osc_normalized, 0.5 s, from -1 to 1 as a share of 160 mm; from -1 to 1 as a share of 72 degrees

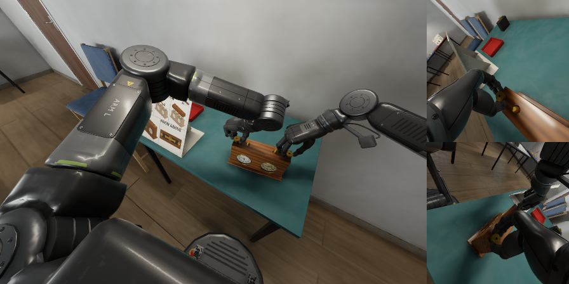R 478 -95 921, -1 0 -100, -32 95 0, 20, tips 15 28 124, 24 63 125, 6 64 125, -10 42 56, -22 42 51. L 480 101 921, 0 0 -100, -48 -87 0, 21, tips 17 -29 124, 23 -64 125, 7 -64 125, -10 -42 56, -22 -41 51. Base. Camera 102 30 1345, 59 27 -76, 39 -92 -3

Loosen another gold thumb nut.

[0.000, -0.001, 0.002, 0.003, -0.004, -0.421, 0.40, -0.001, -0.031, -0.004, 0.000, 0.027, 0.001, 0.000, 0.020, -0.001, 0.000, 0.000, 0.000, 0.000, 0.000, 0.000, 0.000, -0.001, 0.004, 0.003, 0.002, -0.424, 0.36, -0.004, 0.036, 0.001, 0.001, -0.037, 0.001, 0.003, -0.032, 0.001, 0.001, 0.004, 0.039, -0.005, 0.001, 0.014, 0.000, 0.000, 0.000]
